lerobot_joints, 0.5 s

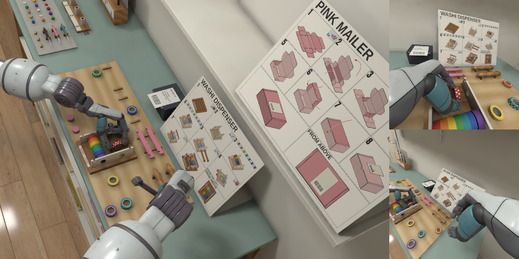R joints 110 68 -86 95 104 -53 5, 755 -346 295, -12 29 -95, 92 40 0, 26, tips 21 35 153, 30 81 155, 6 81 155. L joints 59 38 -51 100 43 -44 65, 756 29 54, 1 -64 -77, -100 -3 1, 22, tips 22 -28 153, 23 -85 155, 9 -56 79. Torso joints 476. Base. Camera 403 -839 1388, 39 48 -79, 88 -45 16
{"right_j1.pos": 110.3, "right_j2.pos": 68.0, "right_j3.pos": -86.2, "right_j4.pos": 94.9, "right_j5.pos": 104.5, "right_j6.pos": -52.9, "right_j7.pos": 4.6, "right_grip.pos": 22, "right_thumb_x.pos": 21.1, "right_thumb_y.pos": 34.5, "right_thumb_z.pos": 153.2, "right_index_x.pos": 30.1, "right_index_y.pos": 80.9, "right_index_z.pos": 154.7, "right_middle_x.pos": 5.6, "right_middle_y.pos": 81.4, "right_middle_z.pos": 154.6, "left_j1.pos": 59.2, "left_j2.pos": 37.8, "left_j3.pos": -51.1, "left_j4.pos": 100.4, "left_j5.pos": 42.7, "left_j6.pos": -44.2, "left_j7.pos": 64.6, "left_grip.pos": 18, "left_thumb_x.pos": 22.0, "left_thumb_y.pos": -28.3, "left_thumb_z.pos": 153.0, "left_index_x.pos": 22.6, "left_index_y.pos": -84.9, "left_index_z.pos": 155.3, "left_middle_x.pos": 8.6, "left_middle_y.pos": -55.7, "left_middle_z.pos": 79.5, "t1.pos": 475.7, "forward.pos": 0.0, "left.pos": 0.0, "turn_left.pos": 0.0}

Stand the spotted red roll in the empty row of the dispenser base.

{"right_j1.pos": 110.3, "right_j2.pos": 68.0, "right_j3.pos": -86.2, "right_j4.pos": 94.9, "right_j5.pos": 104.5, "right_j6.pos": -52.9, "right_j7.pos": 4.6, "right_grip.pos": 22, "right_thumb_x.pos": 21.0, "right_thumb_y.pos": 34.7, "right_thumb_z.pos": 153.2, "right_index_x.pos": 30.1, "right_index_y.pos": 81.4, "right_index_z.pos": 154.6, "right_middle_x.pos": 5.6, "right_middle_y.pos": 81.5, "right_middle_z.pos": 154.6, "left_j1.pos": 59.3, "left_j2.pos": 37.9, "left_j3.pos": -51.3, "left_j4.pos": 100.5, "left_j5.pos": 42.7, "left_j6.pos": -44.2, "left_j7.pos": 64.8, "left_grip.pos": 22, "left_thumb_x.pos": 22.0, "left_thumb_y.pos": -24.1, "left_thumb_z.pos": 153.0, "left_index_x.pos": 22.1, "left_index_y.pos": -88.5, "left_index_z.pos": 155.2, "left_middle_x.pos": 8.6, "left_middle_y.pos": -55.1, "left_middle_z.pos": 79.0, "t1.pos": 475.7, "forward.pos": 0.1, "left.pos": 0.1, "turn_left.pos": 0.0}
